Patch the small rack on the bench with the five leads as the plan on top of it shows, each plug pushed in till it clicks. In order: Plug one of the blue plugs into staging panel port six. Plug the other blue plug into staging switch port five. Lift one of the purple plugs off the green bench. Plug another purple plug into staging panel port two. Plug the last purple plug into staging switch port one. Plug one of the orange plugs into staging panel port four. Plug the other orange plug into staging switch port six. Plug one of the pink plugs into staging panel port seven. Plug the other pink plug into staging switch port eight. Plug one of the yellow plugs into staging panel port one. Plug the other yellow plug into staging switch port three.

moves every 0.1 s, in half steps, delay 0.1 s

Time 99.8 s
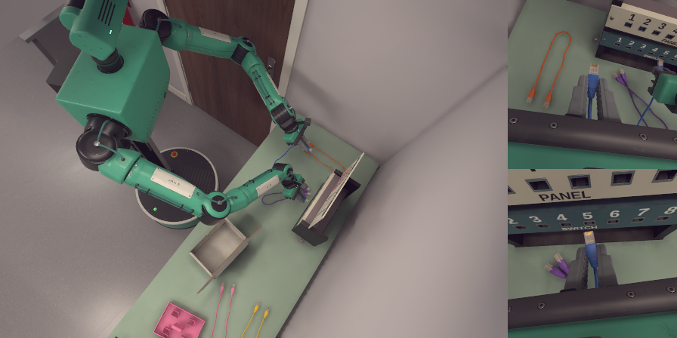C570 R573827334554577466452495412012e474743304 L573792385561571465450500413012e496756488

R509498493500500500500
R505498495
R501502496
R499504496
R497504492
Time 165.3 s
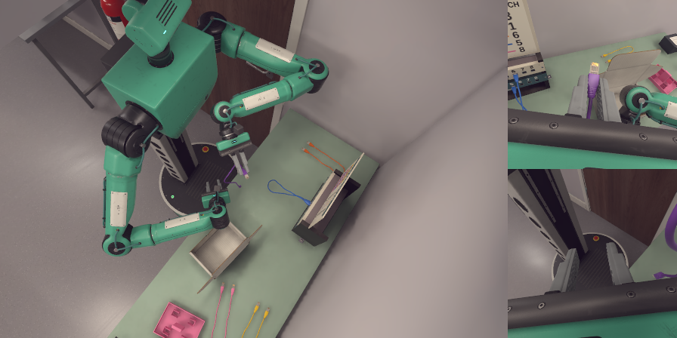C570 R467806348479554582597499525036e387774282 L502734333536550421409499459013e562714423

hold
hold
hold
hold
hold
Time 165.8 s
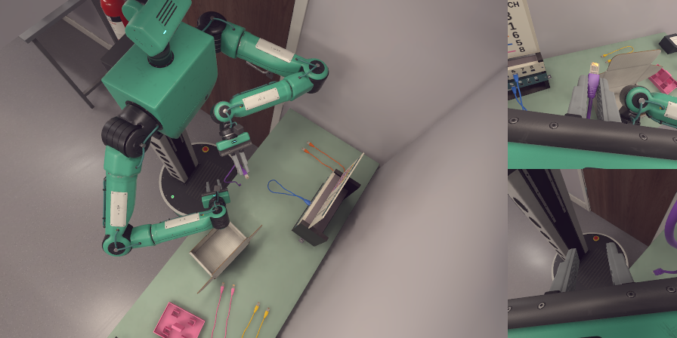C570 R467806348479554582597499525036e387774282 L502734333536550421409499459013e562714423

hold
hold
hold
hold
hold
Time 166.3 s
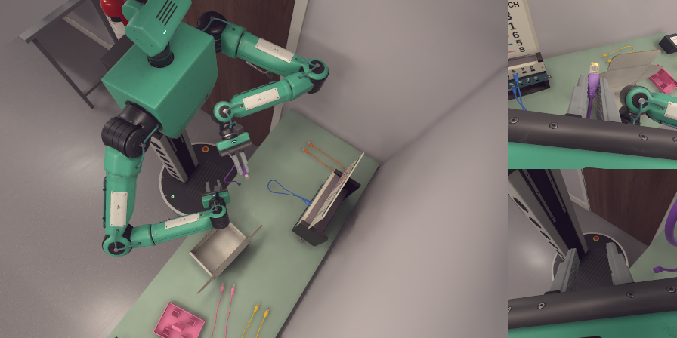C570 R467806348479554582597499525036e387774282 L502734333536550421409499459013e562714423

hold
hold
hold
hold
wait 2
L510482516500492500500
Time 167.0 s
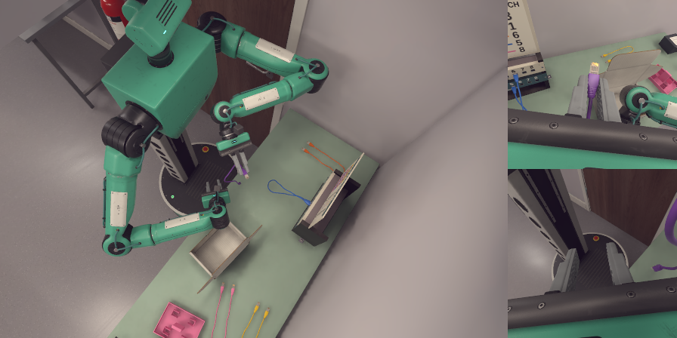C570 R467806348479554582597499525036e387774282 L502734333536550421409499459013e562714423

L522464529500482500500
L531452539500474498500
L536448543500466498500
Re502502502 L540448548500460500500e499440494
L545448553500456500500e498406502
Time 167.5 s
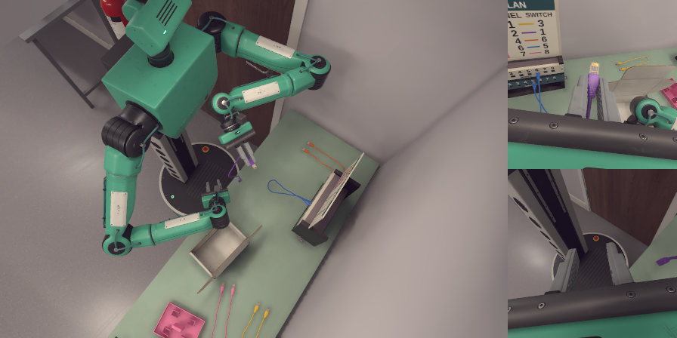C570 R467806348479554582597499525036e387774282 L511723342555550433423499436013e562704422

L545452555500456498500e495398507
L543458554500458498500e492406513
L541464554500460500500e489402523
L539470552500462500500e486398530
L538478550502466500500e483410532
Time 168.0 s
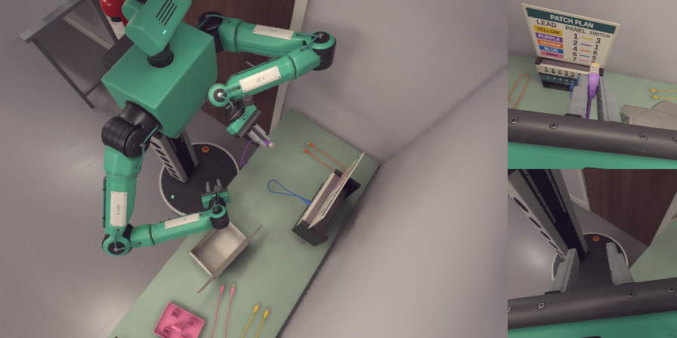C570 R467806348479554582597500525036e387774282 L523712356577549459453500412013e559676427

L536482549502468500500e483424534
Re505496495 L534486549500472500500e487442535
L532490547500474500500e489454533
L530496545500478500500e489460533
L527500540500480500500e491462533
